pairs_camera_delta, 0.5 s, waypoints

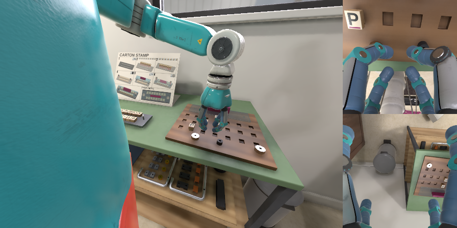R 377 -106 -57, 0 87 50, -50 -43 75, 126, tips 0 -73 123, 72 0 123, 0 72 123, -72 0 123. L 124 36 367, 0 87 50, 90 -22 38, 28, tips 0 20 123, 20 0 123, 0 -21 123, -20 0 123. Base. Head 60 30. Camera 290, 0 -87 -50

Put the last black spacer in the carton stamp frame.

R: position x=+0 y=+1 z=-1 rotation rx=+0.0 ry=+0.1 rz=-0.2 | L: position x=+37 y=+29 z=-2 rotation rx=+0.1 ry=+0.1 rz=-0.4 grip=-1 thumb thumb_x=+0 thumb_y=+0 thumb_z=+0 index index_x=+0 index_y=+0 index_z=+0 middle middle_x=+0 middle_y=-1 middle_z=+0 ring ring_x=+0 ring_y=+0 ring_z=+0 | base forward=+0 left=+0 turn_left=+0.0 | head pan=-0.3 tilt=+0.0
